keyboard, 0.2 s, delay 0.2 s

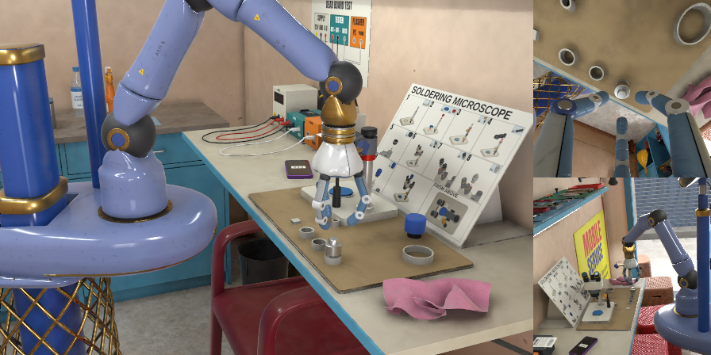R 124 409 966, -1 100 0, 35 1 -94, 44, tips 0 -30 147, 26 15 146, -26 15 147. Base. Camera 507, 0 32 95, 100 1 0

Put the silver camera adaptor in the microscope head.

> f2
